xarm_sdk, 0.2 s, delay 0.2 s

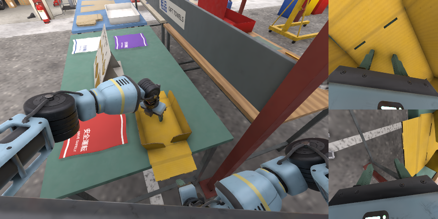R 285 -53 776, 55 19 -81, 77 25 58, 60. L 608 69 816, 16 -8 -98, -47 -88 0, 50. Base. Camera 141 4 1395, 67 3 -74, 5 -100 0
right.set_servo_cartesian([285.2, -53.4, 775.8, 144.4, -0.2, 108.4])
right.set_gripper_position(464)
left.set_servo_cartesian([607.7, 68.7, 816.3, -179.9, -10.6, -28.0])
left.set_gripper_position(387)
base.move(0.0, 0.0, 0.0)

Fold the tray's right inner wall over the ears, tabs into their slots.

right.set_servo_cartesian([299.0, -49.8, 775.6, 144.6, -0.3, 108.4])
left.set_servo_cartesian([608.6, 69.6, 804.2, -179.5, -10.7, -28.1])
base.move(0.2, 0.1, 0.0)
